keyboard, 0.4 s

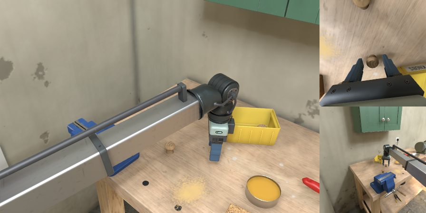R 166 613 659, 0 100 0, 12 0 99, 56. Camera 1521, 0 56 83, 100 0 0

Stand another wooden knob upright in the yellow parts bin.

> f8 x49
